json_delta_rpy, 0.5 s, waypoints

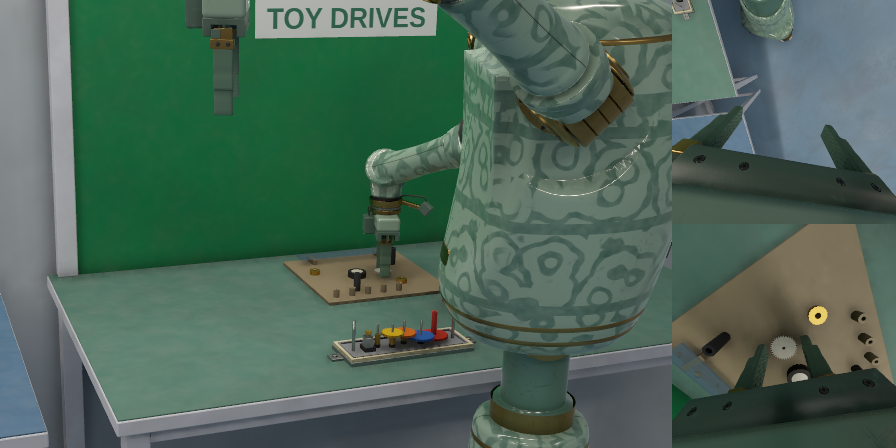R 172 -697 824, 0 0 -100, -6 100 0, 46. L 443 241 1336, 0 0 -100, 0 100 0, 110. Base. Camera 367 1529 1550, -4 -96 -27, -100 3 3

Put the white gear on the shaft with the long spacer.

{"right": {"position": {"x": -0.4, "y": 0.5, "z": 0.1}, "grip": 0.19}, "left": {"position": {"x": 0.0, "y": -0.1, "z": 0.0}}, "base": {"forward": 0.0, "left": 0.1, "turn_left": 0.0}}
